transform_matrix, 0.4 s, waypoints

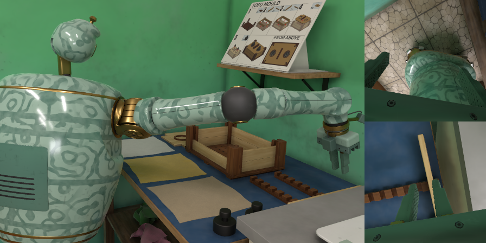R 233 -833 943, 20 -23 -95, -77 -64 -1, 23. L 325 165 638, 0 0 -100, 0 -100 0, 110. Base. Camera -833 -596 1307, 95 22 -23, 23 -97 2
right matrix: 0.608 -0.768 0.202 0.233 -0.733 -0.640 -0.229 -0.833 0.305 -0.009 -0.952 0.943; gripper: 0.023
left matrix: 1.000 0.000 -0.001 0.325 0.000 -1.000 0.001 0.165 -0.001 -0.001 -1.000 0.638; gripper: 0.110
base: 0.000 0.000 0.000

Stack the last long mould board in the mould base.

right matrix: 0.608 -0.769 0.198 0.230 -0.732 -0.639 -0.236 -0.840 0.308 -0.002 -0.951 0.858
